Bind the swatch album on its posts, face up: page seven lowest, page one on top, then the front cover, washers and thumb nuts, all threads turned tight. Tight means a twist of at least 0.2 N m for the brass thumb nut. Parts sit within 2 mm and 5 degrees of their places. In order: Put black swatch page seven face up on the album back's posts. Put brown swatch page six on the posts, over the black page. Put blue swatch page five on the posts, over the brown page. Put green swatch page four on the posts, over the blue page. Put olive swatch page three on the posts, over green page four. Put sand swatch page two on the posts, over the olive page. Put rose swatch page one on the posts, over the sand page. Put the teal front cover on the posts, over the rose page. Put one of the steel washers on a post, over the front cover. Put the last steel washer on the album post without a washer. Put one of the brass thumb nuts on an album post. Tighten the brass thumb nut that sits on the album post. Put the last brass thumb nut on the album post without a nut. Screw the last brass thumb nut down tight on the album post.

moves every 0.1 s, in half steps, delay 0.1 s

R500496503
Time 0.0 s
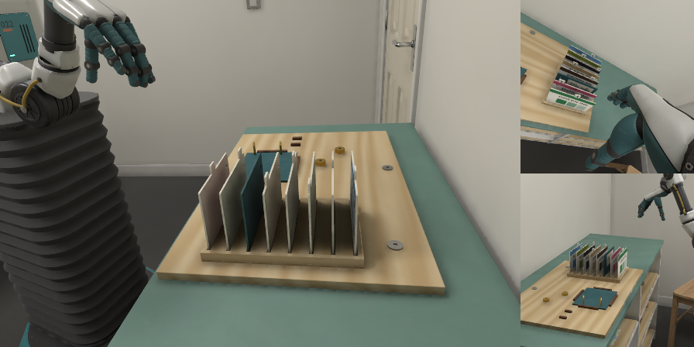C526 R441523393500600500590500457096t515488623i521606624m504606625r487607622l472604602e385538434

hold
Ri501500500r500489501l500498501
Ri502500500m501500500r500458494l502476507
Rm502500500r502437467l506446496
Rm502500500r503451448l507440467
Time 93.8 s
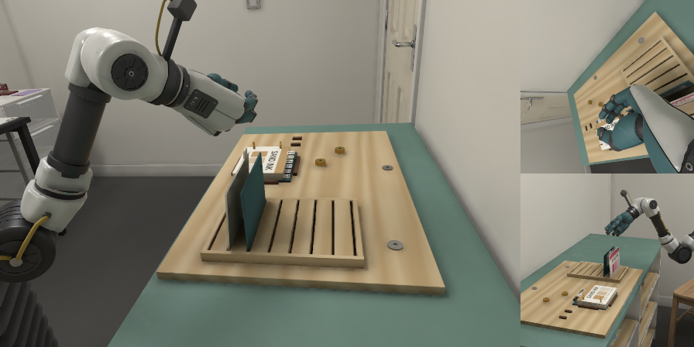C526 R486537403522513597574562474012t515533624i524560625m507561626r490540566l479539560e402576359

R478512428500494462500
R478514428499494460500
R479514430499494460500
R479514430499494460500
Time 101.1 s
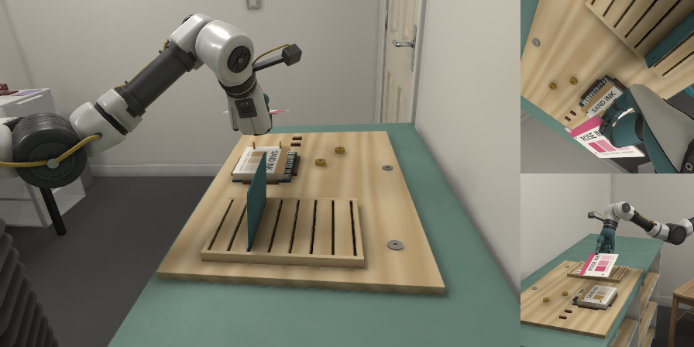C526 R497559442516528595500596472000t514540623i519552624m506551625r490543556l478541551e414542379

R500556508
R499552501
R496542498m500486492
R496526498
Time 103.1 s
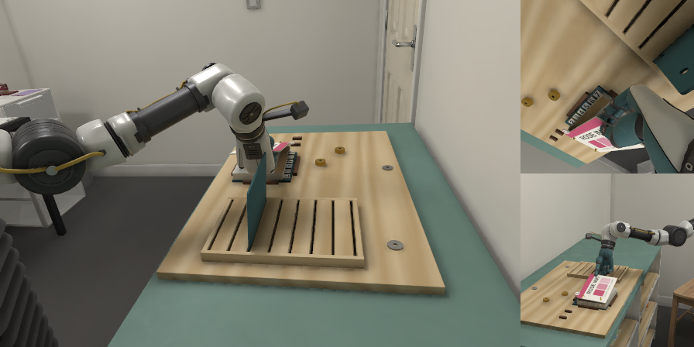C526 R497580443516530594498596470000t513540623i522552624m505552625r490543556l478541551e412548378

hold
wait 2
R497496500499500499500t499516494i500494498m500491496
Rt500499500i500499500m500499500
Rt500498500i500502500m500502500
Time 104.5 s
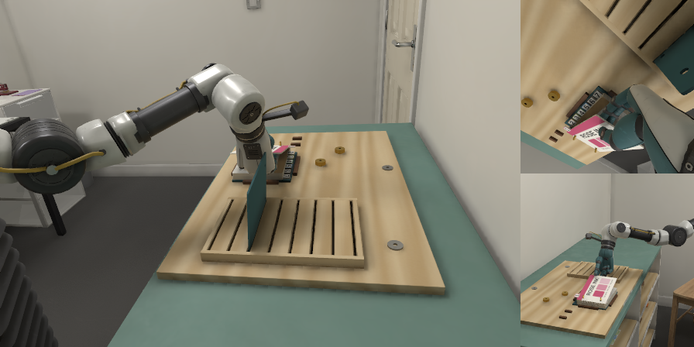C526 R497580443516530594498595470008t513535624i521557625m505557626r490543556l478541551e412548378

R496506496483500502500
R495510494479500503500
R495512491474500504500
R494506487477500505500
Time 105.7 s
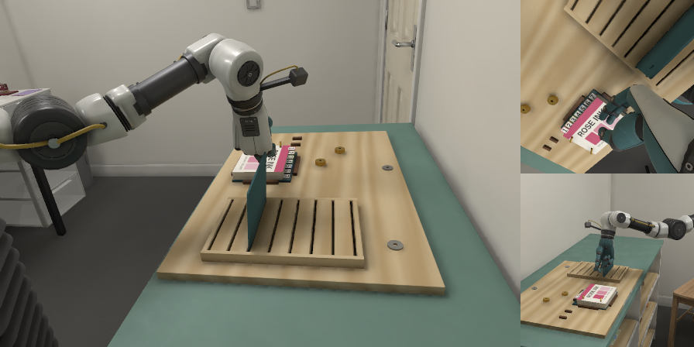C526 R496569439516545588497589455010t514534624i523559625m506560625r490540560l478540554e414540381

R491438460513494469500r500501503l500500503
R487446450509492465500r500500502l500500502
R487450447505492463500m500501500r500500502
R488450446503492462500i500501500l500500501
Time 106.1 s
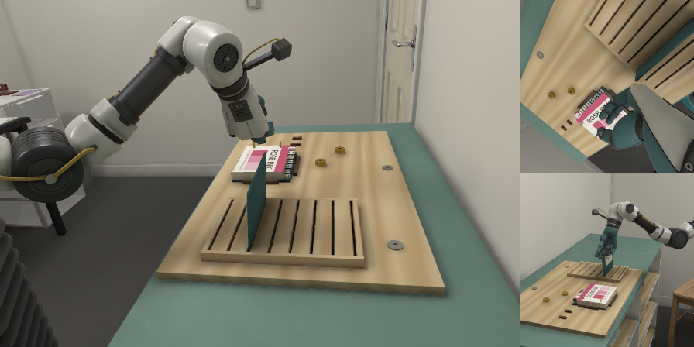C526 R495556431520533592515592464011t515534625i523560626m506560625r490541565l479539559e410553377

R487452447503492462500
R488452446503492462500
R488452446505492461500
R488452446505492461500
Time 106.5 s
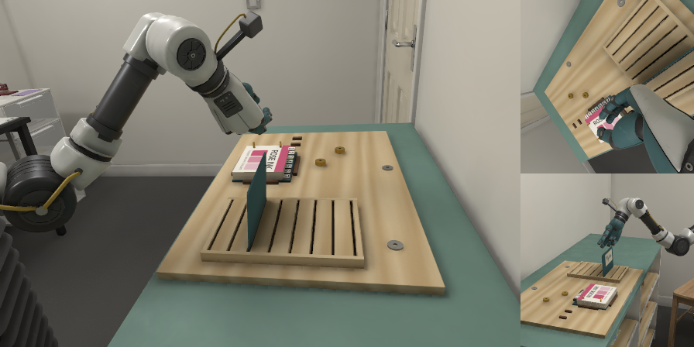C526 R493546420522525594542585468012t515534625i523561626m506561625r490540566l478539559e407562373

R488456446503492462500
R489466443502492463500
R489482437500492462500
R488496433502494460500
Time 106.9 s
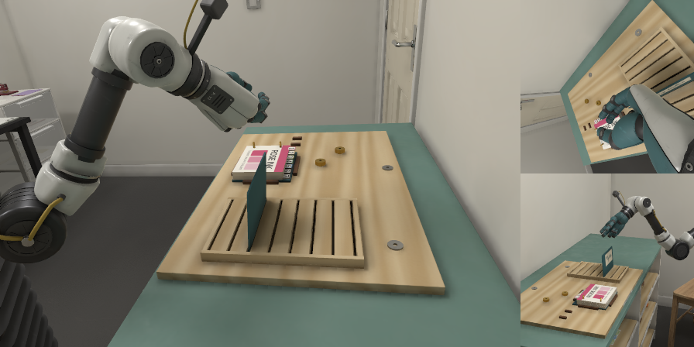C526 R491538408523516596565571473012t515534625i523561626m506561625r490540566l478539559e406570363

R486506431500494462500
R485512430500494462500
R485512430500494462500
R485514430500494462500
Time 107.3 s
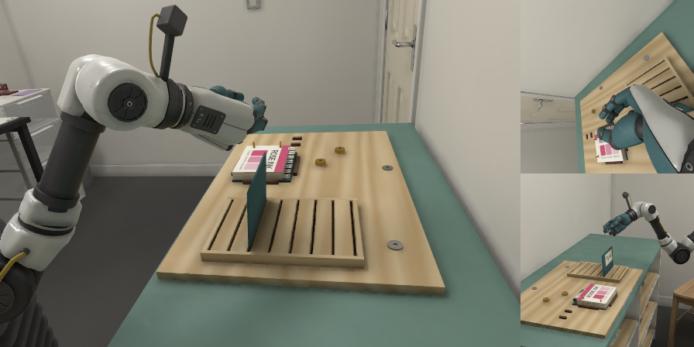C526 R489539393522510597583550476012t515534625i523561626m506561625r490540566l478539560e401581344

R486512431499494460500
R486514429499494460500
R486512429499494460500
R486518434500494465500
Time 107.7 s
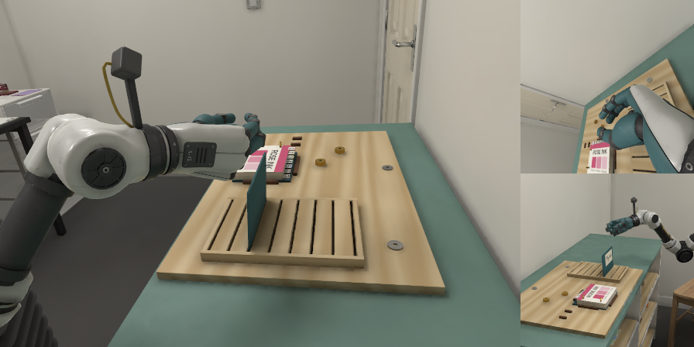C526 R487542378520505598595524480012t515534625i523561626m506561625r490540566l478539560e392585316

R487532444501496469500
R491554460501498477500
R494576478501498486500
R496590490
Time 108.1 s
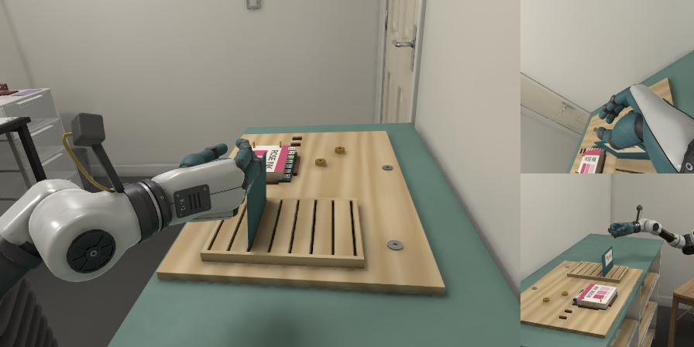C526 R484549366517501599599503483012t515534625i523561626m506561625r490540566l478539560e382581295

R496596498
R496584501
R496560501
R496532501
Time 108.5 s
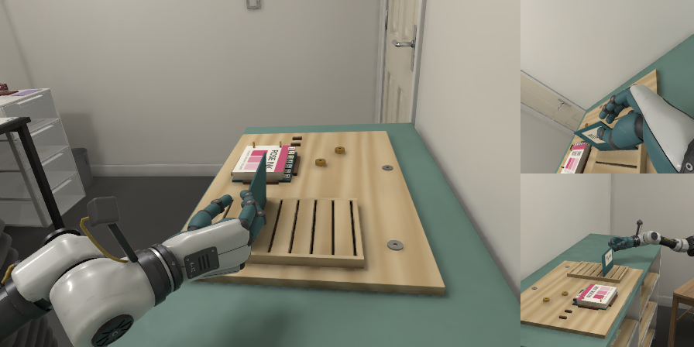C526 R484570365516500599599501484012t515534625i523561626m506561625r490540566l478539560e376584295

R497514503
R497500503
hold
hold
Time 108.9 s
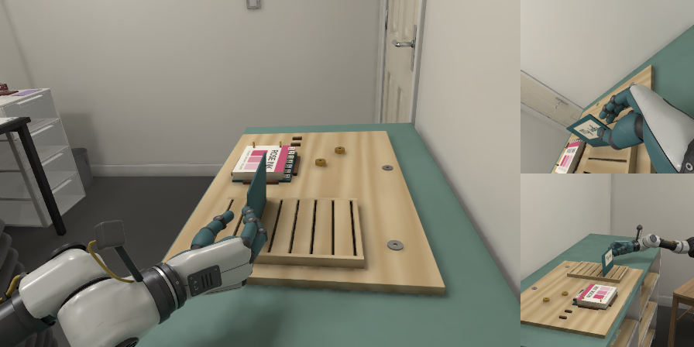C526 R484574365516500599599501484012t515534625i523561626m506561625r490540566l478539560e375585296

R505496509501500504500
R513494518501500510500
R516494526501500510500
R513494532501502507500
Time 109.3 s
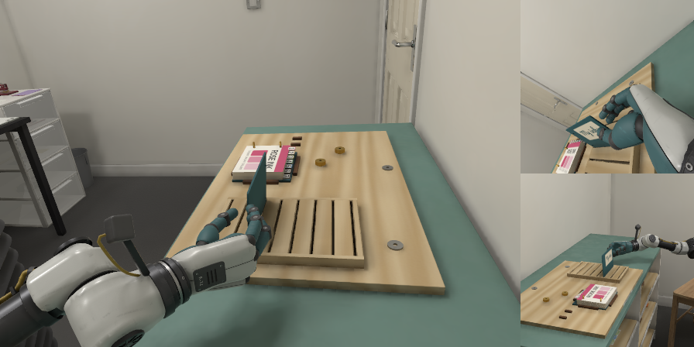C526 R486573368516500599599506484012t515534625i523561626m506561625r490540566l478539560e377587301

R506496530
R502496523499500501500
R499494514
hold
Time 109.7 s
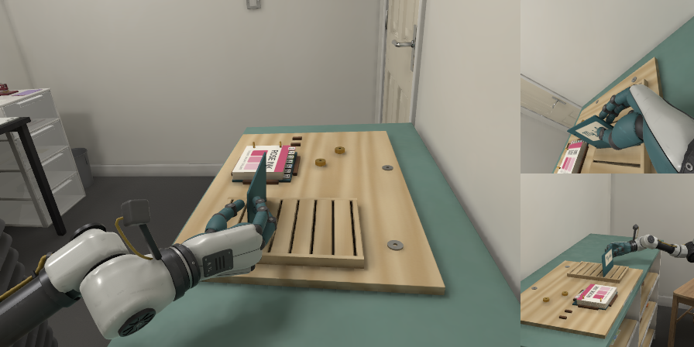C526 R488573372517500599598507483012t515534625i523561626m506561625r490540566l478539560e379589307

hold
Rt500506500i500494500m500495500
hold
Rt500506500i500494500m500495500
Rt500506500i500494500m500495500
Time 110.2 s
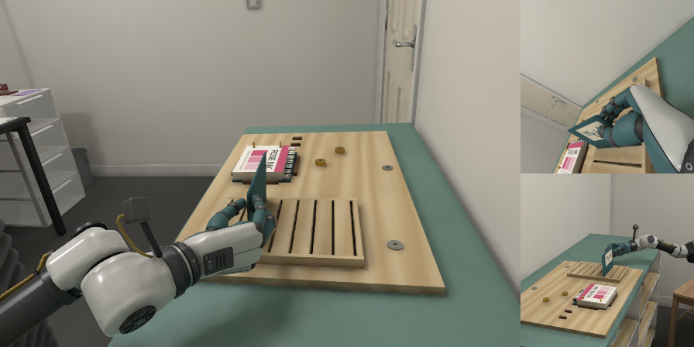C526 R488573372517501599598507483004t515538625i523556626m506557626r490540566l478539560e379589307

Rt500502500i500498500m500495500
R500490500t501514495i498493497m499495497r500500499l500500499
R500478500t503527487i497487493m499490493r500500497l501500497
R500456500t505537479i497485491m499486490
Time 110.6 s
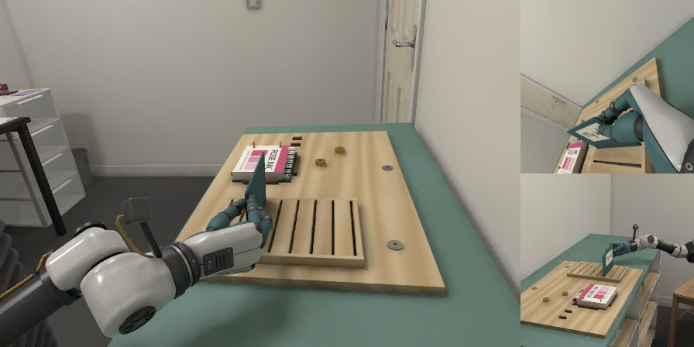C526 R488573372517501599598508483000t515539625i523552626m506553626r490540566l478539559e379589307

R497434500500500497500t505535481i496484491m499486492r500500497l501501497
R496412501500500494500t505535482i493483492m500485492r500500497
R494398503499500493500i492486493m501483491l500500498
R491388502499500493500t506536481i492485493r500500497l500500498
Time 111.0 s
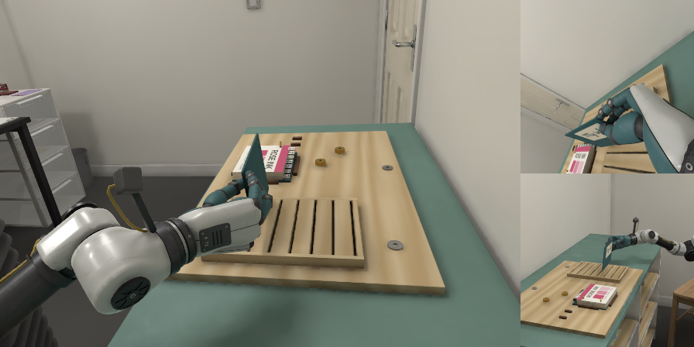C526 R488559372517500599598505483000t514541624i526552625m504554625r490540561l479540555e383586305

R490386504500500494500t507535482i495482492l500500498
R492398510499500499500r500501497l500501498
R495416518500500506500
R498444534501502516500t507534482i497480490l500501498
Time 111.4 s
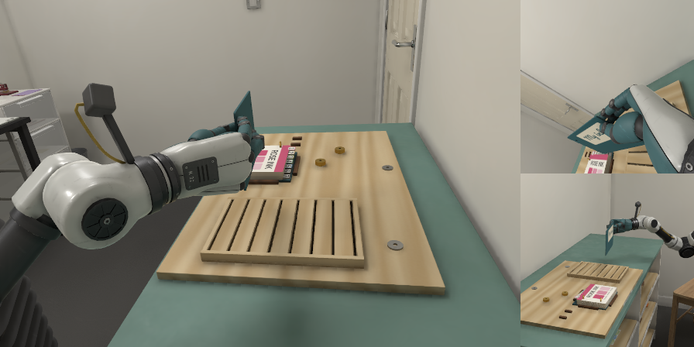C526 R487537373517501599599503483000t514542624i521554626m505554625r491541558l479541553e392582307

R502472547502504526500i498479490r499501499
R504490558501506534500
R507500561501506537500
R507502561500506538500r500501499l500501500
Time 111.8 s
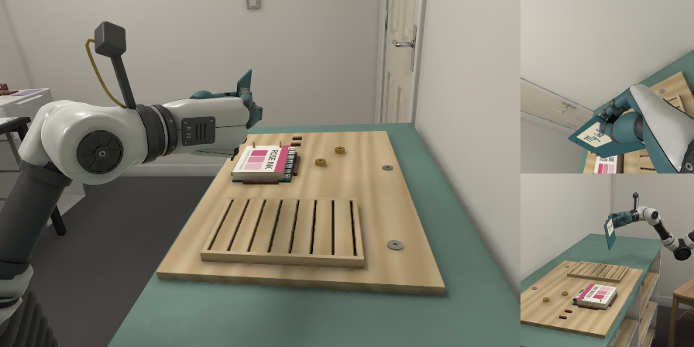C526 R488533381519503598596519481000t514542624i522554626m505554625r490542557l478541551e397583322

R507504561500506538500
R507502561500506538500
R507502561500506538500
R505502563501506540500
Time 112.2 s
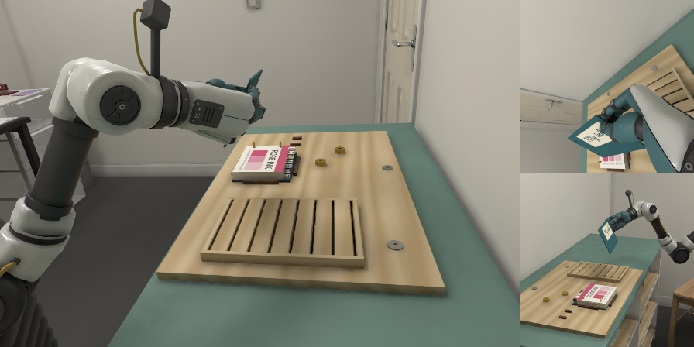C526 R490534394522509597586545477000t514542624i522554626m505554625r490543556l478542551e402579345

R505504563501506540500
R506510560500506538500
R507516561500506538500
R507526561501506537500
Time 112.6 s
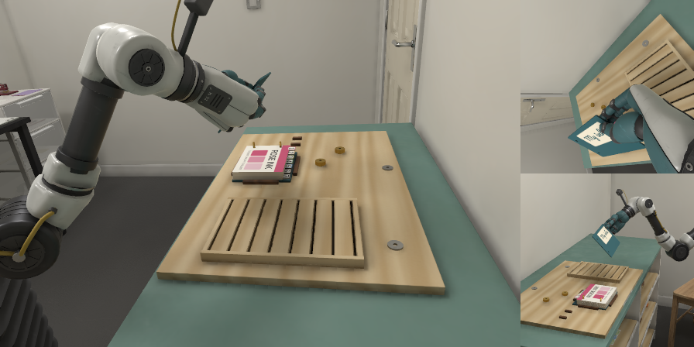C526 R492536406523514596569567474000t514542624i522554626m505554625r490543556l478542551e406571362

R508530563502506538500
R507534561501506537500
R507532561500506538500
R508534563500506538500
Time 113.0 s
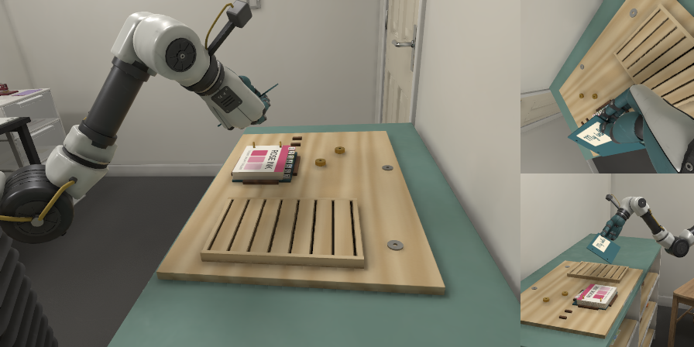C526 R494543419522520596547584472000t514542624i522554626m505554625r490543556l478542551e407563371

R508534563501506540500
R508536560502506538500
R508534560501506537500
R507536558500504535500
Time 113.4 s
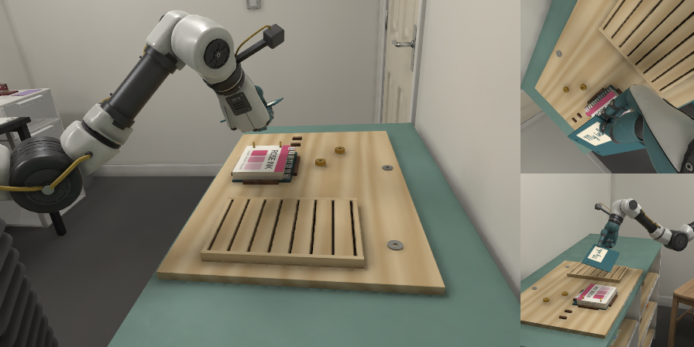C526 R496551432519525595520594471000t514542624i522554626m505554625r490543556l478542551e411553376

R506538551500504533500
R503546533500504521500
R501552518501504513500
R498556510
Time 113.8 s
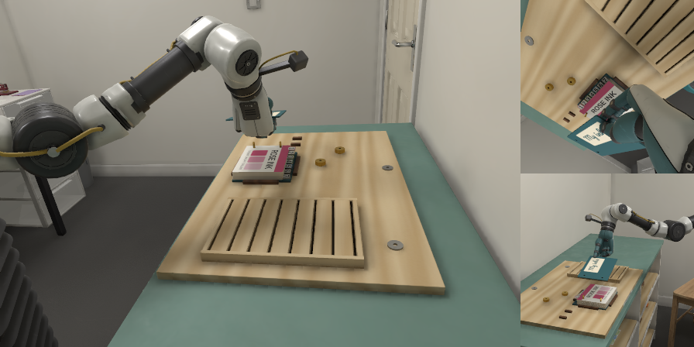C526 R498560442516529594499596471000t514542624i522554626m505554625r490543556l478542551e415541379

R497552503
R496542498500500500500t505534482i496479490m500484491
R497524500
R497510500
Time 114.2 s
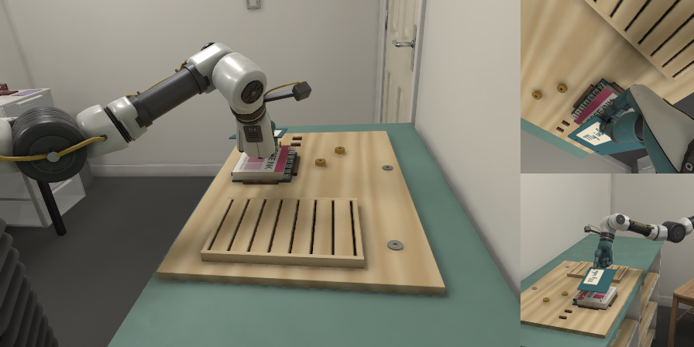C526 R498572443516529594496596471000t514542624i524553626m506554625r490543556l478542551e414544378

hold
hold
hold
R494502500500502508500
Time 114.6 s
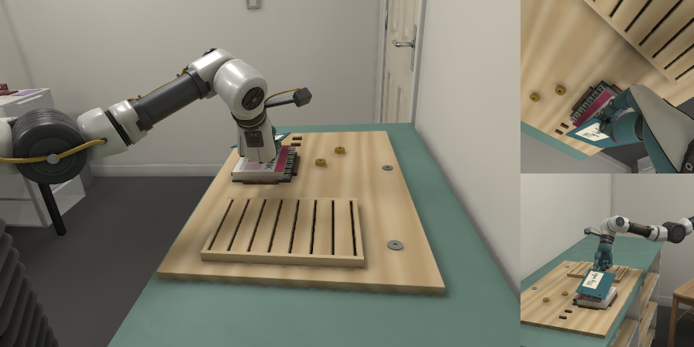C526 R498574443516529594496596471000t514542624i525552626m507554625r490543556l478542551e414544378

R492508497501504516500
R493512495502504517500
R492512497502504514500t506534481
R493512498
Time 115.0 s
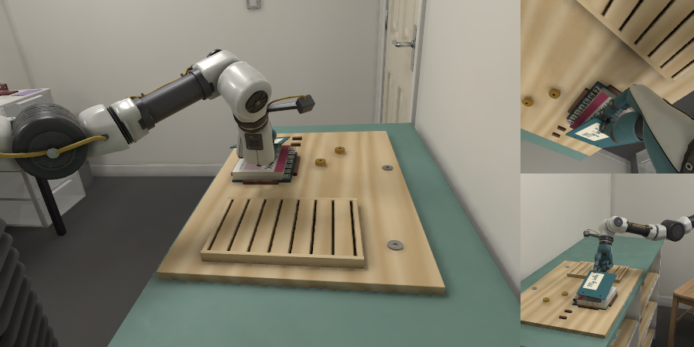C526 R497576443516530594485595472000t514542624i525552626m507554625r490543556l478542551e416540377

R493512501500500503500
R496512501
R496508501
R496504501
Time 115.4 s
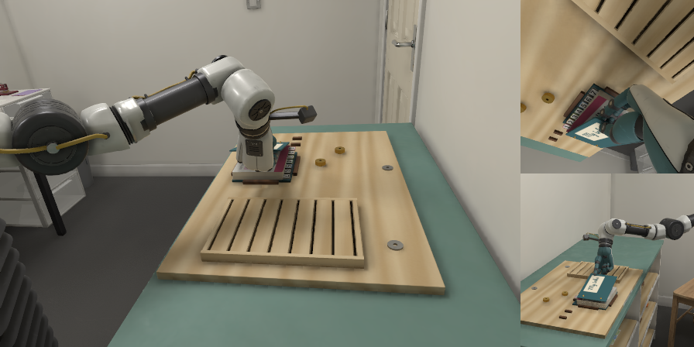C526 R497580443515530594483595472000t514542624i525552626m507554625r490543556l478542551e416540377

hold
hold
Rt507535482
Rt505527488i495485493m499487494
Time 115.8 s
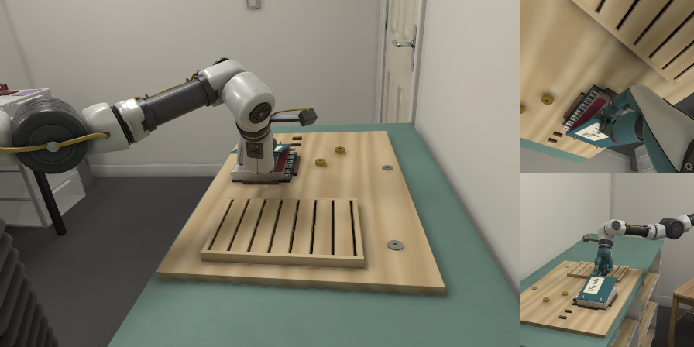C526 R497580443515530594483595472000t514542624i525552626m507554625r490543556l478542551e416539377

Rt502510497i498495498m499496498
Rt500499500i500501500m499501500
Rt500497500i501503500m500503500
Rt500496500i500505500m500505500
